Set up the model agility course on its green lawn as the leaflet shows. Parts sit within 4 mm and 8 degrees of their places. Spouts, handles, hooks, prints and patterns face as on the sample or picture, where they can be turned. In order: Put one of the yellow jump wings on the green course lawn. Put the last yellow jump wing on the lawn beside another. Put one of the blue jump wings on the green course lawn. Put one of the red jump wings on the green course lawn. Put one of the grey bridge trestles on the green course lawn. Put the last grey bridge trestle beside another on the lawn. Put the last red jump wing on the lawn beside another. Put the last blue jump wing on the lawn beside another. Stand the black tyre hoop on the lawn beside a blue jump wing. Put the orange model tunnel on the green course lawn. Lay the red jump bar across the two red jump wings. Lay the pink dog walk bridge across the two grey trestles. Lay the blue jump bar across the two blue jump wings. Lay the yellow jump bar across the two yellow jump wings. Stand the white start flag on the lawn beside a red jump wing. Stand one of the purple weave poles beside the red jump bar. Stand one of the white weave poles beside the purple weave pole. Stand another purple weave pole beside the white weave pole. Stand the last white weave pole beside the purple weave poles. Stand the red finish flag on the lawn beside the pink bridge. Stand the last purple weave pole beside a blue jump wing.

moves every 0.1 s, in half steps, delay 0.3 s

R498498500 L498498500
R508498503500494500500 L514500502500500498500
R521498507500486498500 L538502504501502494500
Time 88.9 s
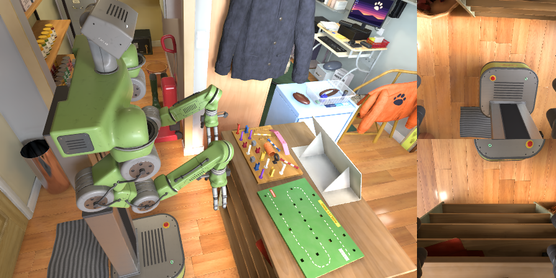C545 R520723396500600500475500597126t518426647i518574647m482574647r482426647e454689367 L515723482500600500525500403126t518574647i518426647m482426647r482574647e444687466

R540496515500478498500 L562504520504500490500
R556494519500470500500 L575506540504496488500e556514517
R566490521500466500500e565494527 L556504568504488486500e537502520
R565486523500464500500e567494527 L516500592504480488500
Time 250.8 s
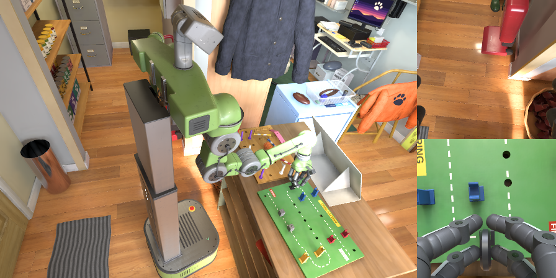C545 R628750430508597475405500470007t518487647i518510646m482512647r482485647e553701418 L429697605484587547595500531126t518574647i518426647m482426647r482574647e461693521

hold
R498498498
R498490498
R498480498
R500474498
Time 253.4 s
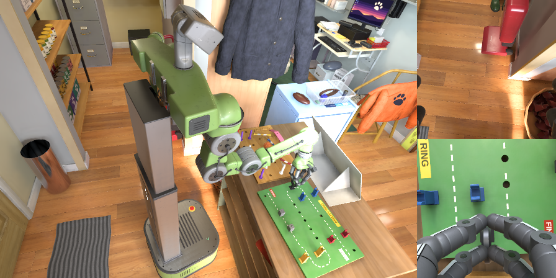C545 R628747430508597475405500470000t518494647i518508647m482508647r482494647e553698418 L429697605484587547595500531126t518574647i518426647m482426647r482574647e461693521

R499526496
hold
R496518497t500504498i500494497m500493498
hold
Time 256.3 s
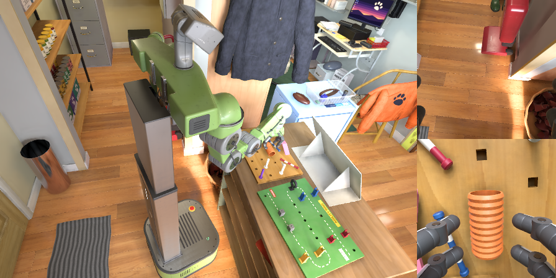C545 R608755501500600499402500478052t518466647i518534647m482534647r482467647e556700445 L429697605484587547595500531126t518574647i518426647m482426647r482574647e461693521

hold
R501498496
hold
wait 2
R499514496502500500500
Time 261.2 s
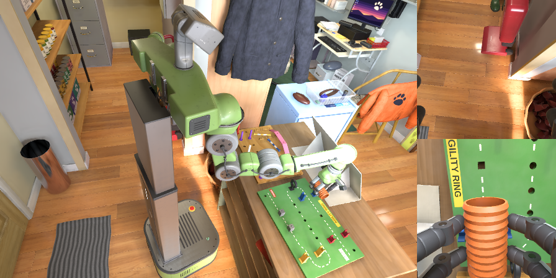C545 R648739411499600500405500468038t518473646i518527646m482527646r482473646e572690408 L429697605484587547595500531126t518574647i518426647m482426647r482574647e461693521

R511574471
R504556488
R498530498
hold
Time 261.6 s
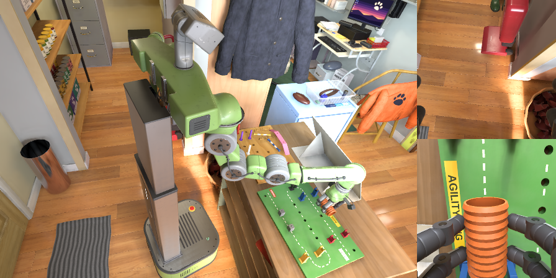C545 R655752397498600500406499467038t518473646i518527646m482527646r482473646e578690401 L429697605484587547595500531126t518574647i518426647m482426647r482574647e461692521

hold
hold
hold
hold
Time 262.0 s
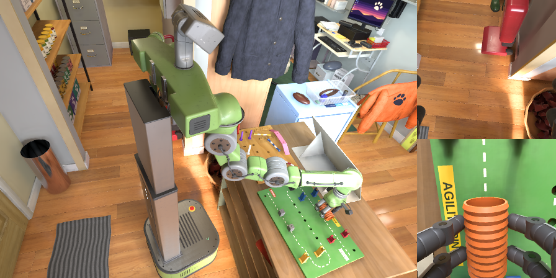C545 R655757396499600500406499467038t518473646i518527646m482527646r482473646e578694401 L429697605484587547595500531126t518574647i518426647m482426647r482574647e461692521

R498500500
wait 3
R498504500500498498500
R498510500
R496514499
R498516500
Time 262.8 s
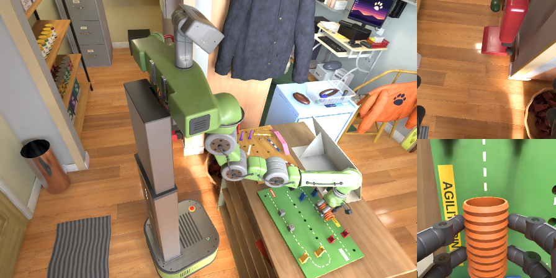C545 R655758396499600500406499467038t518473646i518527646m482527646r482473646e578694401 L429697605484587547595500531126t518574647i518426647m482426647r482574647e461692521

R498516498502498500500
R498514500
R498512500500500500500
hold
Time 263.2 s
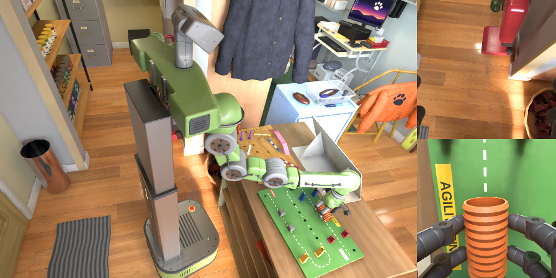C545 R655761396500600500406500466038t518473646i518527646m482527646r482473646e578695401 L429697605484587547595500531126t518574647i518426647m482426647r482574647e461692521

hold
Rt500515495i500478493m500478494r500522493
Rt500505498i500492498m500492498r500508498
Rt500499500i500501500m500501500r500499500
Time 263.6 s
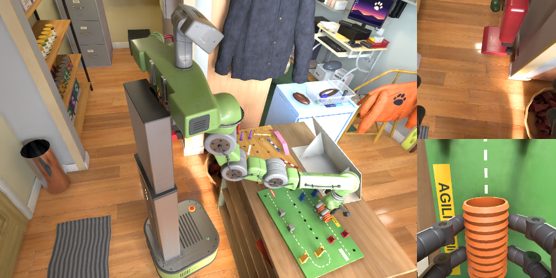C545 R655762396500600500406500466038t518473646i518527646m482527646r482473646e578696401 L429697605484587547595500531126t518574647i518426647m482426647r482574647e461692521

Rt500499500i500501500m500501500r500499500
Rt500498500i500501500m500501500r500498500
Rt500498500i500502500m500502500r500498500
Rt500496500i500504500m500504500r500496500
Ri500504500m500504500r500496500
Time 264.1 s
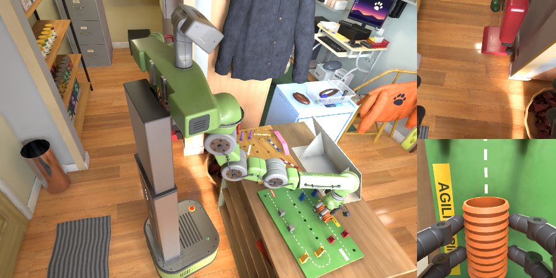C545 R655762396500600500406500466042t518471646i518529646m482529646r482471646e578696401 L429697605484587547595500531126t518574647i518426647m482426647r482574647e461692521

Rt500497500
hold
R498496500
R498482500
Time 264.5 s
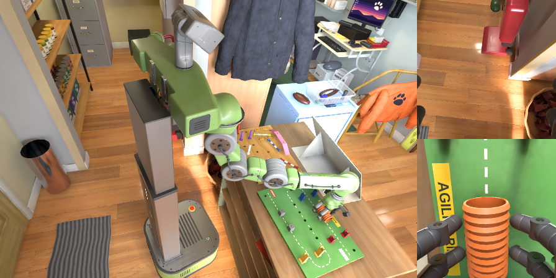C545 R655763396500600500406500466048t518468646i518532646m482532646r482468646e578696401 L429697605484587547595500531126t518574647i518426647m482426647r482574647e461692521

R498466500
R498458500
R496462499
R498476500
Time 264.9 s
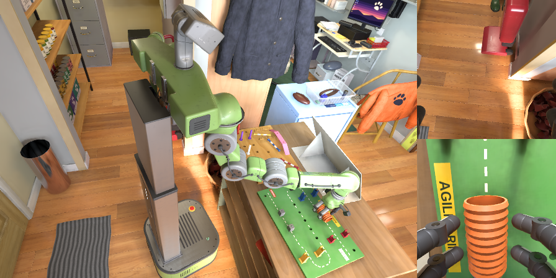C545 R655760396500600500406500466051t518466646i518533646m482533646r482467646e578696401 L429697605484587547595500531126t518574647i518426647m482426647r482574647e461692521

hold
hold
Rt500502500i500498500m500498500r500502500
Rt500508500i500492500m500492500r500508500
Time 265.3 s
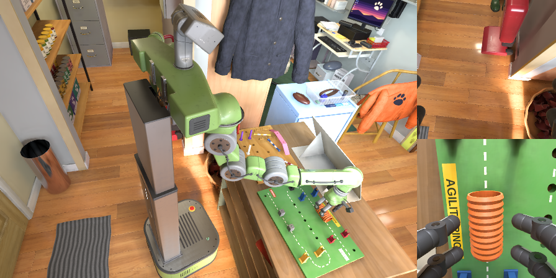C545 R655754397500600500406500466051t518466646i518533646m482533646r482467646e577693401 L429697605484587547595500531126t518574647i518426647m482426647r482574647e461692521

Rt500511500i500489500m500489500r500512500
Rt500511500i500489500m500489500r500512500
Rt500511500i500489500m500489500r500511500
Rt500502500i500496499m500497499r500504499
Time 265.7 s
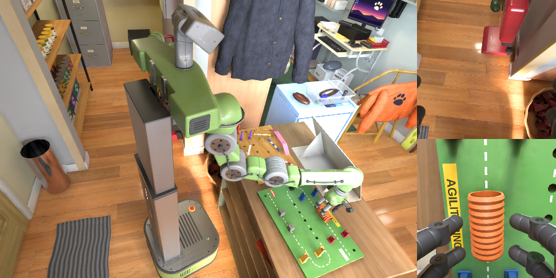C545 R655754397500600500406500466042t518471646i518529646m482529646r482471646e578693401 L429697605484587547595500531126t518574647i518426647m482426647r482574647e461692521

Rt500510496i500484494m500484494r500516494
Rt500503501i500497501m500497501r500503501
Ri500499502r500501502
Rt500498501i500501501m500502501r500499501
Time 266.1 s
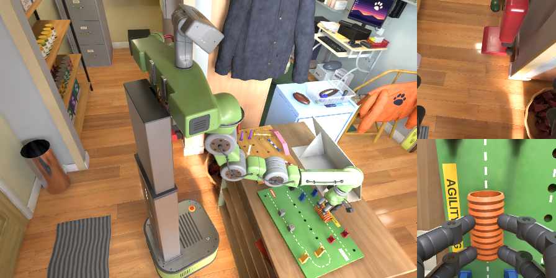C545 R655754397500600500406500466020t518482646i518518646m482519645r482483646e578693401 L429697605484587547595500531126t518574647i518426647m482426647r482574647e461692521

Rt500512495i500483493m500483493r500517493
R498508500t500501500i500500501m500500501r500499500
R498520500
R498526498m500507503r500492503
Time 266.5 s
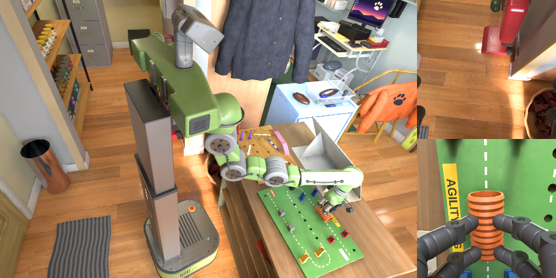C545 R655754397500600500406500466011t518486646i518513645m482514645r482488646e578693401 L429697605484587547595500531126t518574647i518426647m482426647r482574647e461692521

R496528497i500506502
R494528497i500507503m500505502
Rt500499500i500508503
Ri500510504m500507503
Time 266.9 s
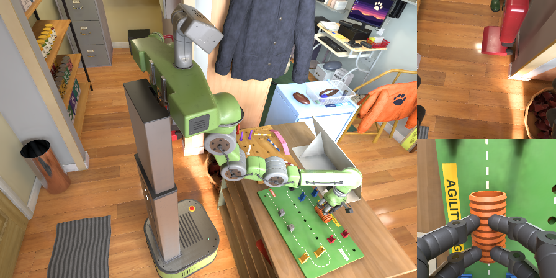C545 R655756397501600500406501466007t518486646i518510645m482511645r482486646e578694401 L429697605485587547595500531126t518574647i518426647m482426647r482574647e461692521

Ri500511504m500507504
R496524497i500511504m500508504
R494508497i500512505m500508504
R494488499t500497500i500515504m500512504r500496500
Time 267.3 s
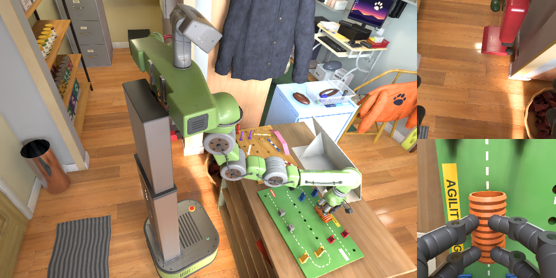C545 R655756397501600500406501466008t518485646i518510644m482511644r482486646e578694401 L429697605485587547595500531126t518574647i518426647m482426647r482574647e461692521

R495462505500498500500t500496500i500510502m500512503
R495438517500496498500t500497500i500500499m500502500
R484450552500490500500i500495498m500497498
R474476587500482502500
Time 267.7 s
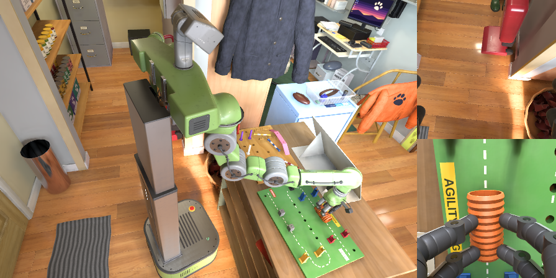C545 R655755397500600500406500466023t518484646i518523648m482520648r482484646e578694401 L430697605484587547595500531126t518574647i518426647m482426647r482574647e461693521

R471496605500478502500i500497499m500497499
R475506607500478500500
R475512607500478500500i500499500
R473512607502478500500
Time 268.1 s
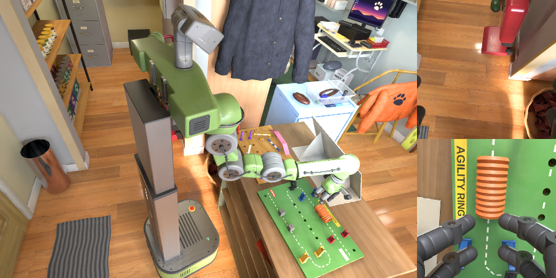C545 R651747410500600500410500457022t518482646i518520647m482519647r482482646e575692405 L429697605484587547595500531126t518574647i518426647m482426647r482574647e461692521

R473510605502478500500
R473512605502478500500
R473512605500478500500
R473512605500478500500
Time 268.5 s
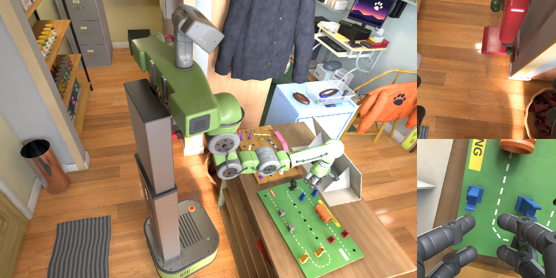C545 R646749433500600500418500443021t518482646i518519647m482518647r482482646e571694415 L430697605484587547595500531126t518574647i518426647m482426647r482574647e461692521

R473510605502478500500
R473512605502478500500e500490549
R474520601502478500500
R477530592500480500500
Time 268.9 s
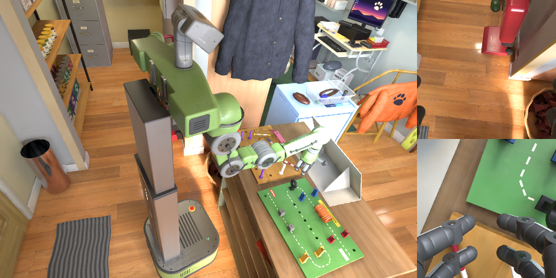C545 R640752455500600499428500431021t518482646i518518647m482518647r482482646e570695424 L429697605484587547595500531126t518574647i518426647m482426647r482574647e461692521

R484542560500488500500
R492544527502494498500
R497532504
hold
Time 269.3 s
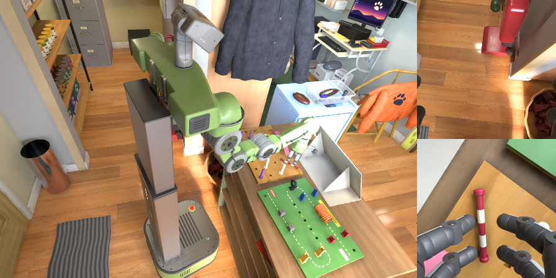C545 R635757476499600499439499420021t518482646i518518647m482518647r482482646e570693435 L429697605484587547595500531126t518574647i518426647m482426647r482574647e461692521

hold
R498498498
R498500498
R497510495
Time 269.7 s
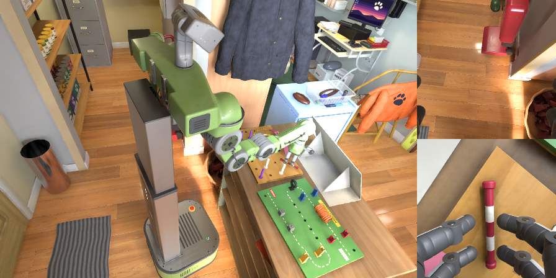C545 R635762478500600500440500420021t518482646i518518647m482518647r482482646e570695437 L429697605484587547595500531126t518574647i518426647m482426647r482574647e461692521

R495520491
R497526491
R499524496
R498514498502500500500
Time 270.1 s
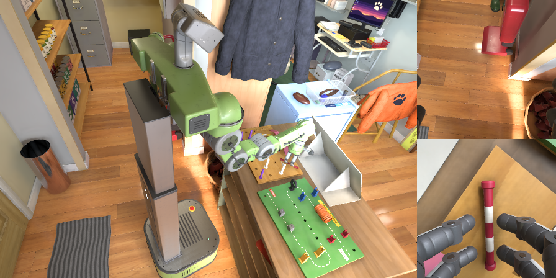C545 R635764478500600500440500420021t518482646i518518647m482518647r482482646e570696436 L429697605484587547595500531126t518574647i518426647m482426647r482574647e461692521

hold
hold
Rt500502500i500498500m500498500r500502500
Rt500505500i500496500m500495500r500504500
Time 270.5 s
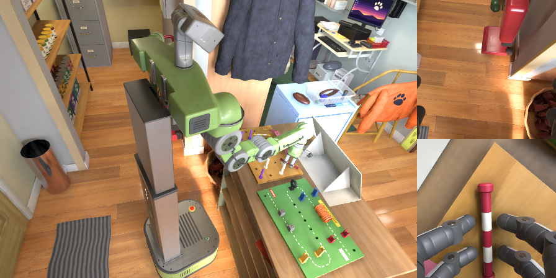C545 R635768477500600500440500420020t518482646i518518646m482518646r482482646e569697436 L429697605484587547595500531126t518574647i518426647m482426647r482574647e461692521

Rr500504500
Rt500505500i500496500m500495500r500504500
Rt500505500i500496500m500495500r500504500
Rt500505500i500496500m500495500r500504500
Rt500505500i500495500m500495500r500505500
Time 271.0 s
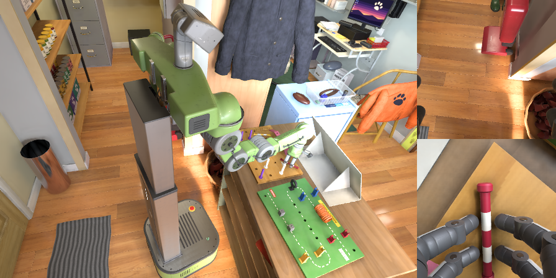C545 R634768477500600500440500420014t518486646i518516646m482515646r482485646e569697436 L429697605484587547595500531126t518574647i518426647m482426647r482574647e461692521

Rt500501499i500498499m500497499r500502499
Rt500504498i500493497m500492497r500507497
R498504498t500508496i500488494m500488494r500512494
Rt500509496i500487495m500487494r500513494
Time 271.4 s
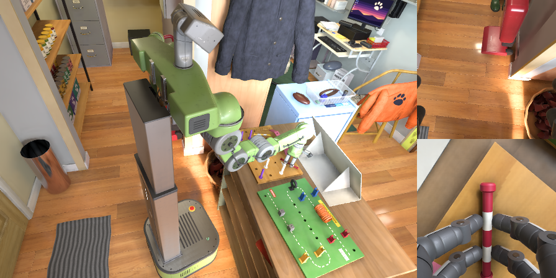C545 R635767477500600500440500420007t518490647i518513647m482512647r482488647e569697436 L429697605484587547595500531126t518574647i518426647m482426647r482574647e461692521

Ri500488495
hold
hold
R499478496
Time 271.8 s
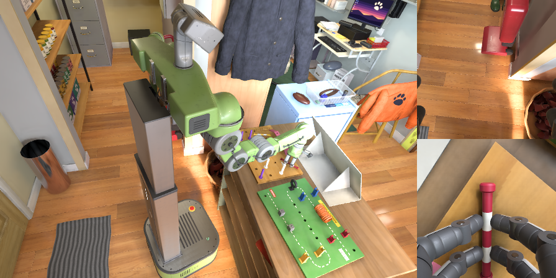C545 R635768477500600500440500420005t518491646i518511646m482510646r482489646e569697436 L429697605484587547595500531126t518574647i518426647m482426647r482574647e461692521

R500452490500498500500
R506424475500494500500
R512416453500488502500
R518426428500482500500
R523448408500478500500
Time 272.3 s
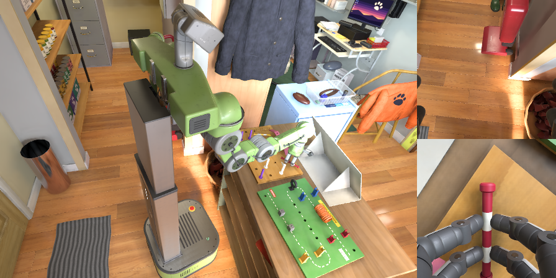C545 R635763477500600500441500419005t518491646i518511646m482510646r482489646e569697435 L429697605484587547595500531126t518574647i518426647m482426647r482574647e461692521

R527466397498474502500
R529476393498472502500
R529480393500472502500
R527482393500474500500
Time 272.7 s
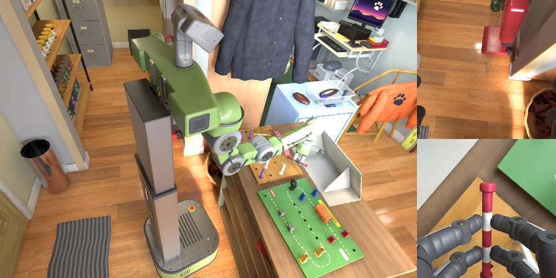C545 R638749463501600501451501413005t518491646i518511646m482510646r482489646e569692429 L429697605484587547595500531126t518574647i518426647m482426647r482574647e461692521

R527480393498472500500
R525480393498472500500
R527478393498472500500
R529480395500474500500
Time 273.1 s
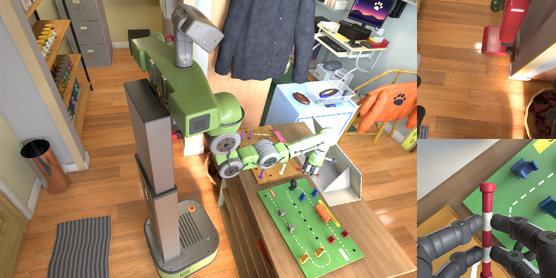C545 R645744442500600501469501405005t518491646i518511646m482510646r482489646e571689420 L429697605484587547595500531126t518574647i518426647m482426647r482574647e461692521

R527482395500474500500
R527480395498472500500
R527478395498472500500
R527480395500472498500e530482454
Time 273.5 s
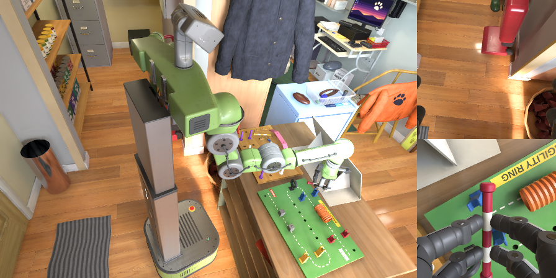C545 R651740420500600500488500401005t518491646i518511646m482510646r482489646e574685411 L429697605484587547595500531126t518574647i518426647m482426647r482574647e461692521

R527484395500472498500
R527490395498472500500
R526508399498474500500
R523536406500476500500
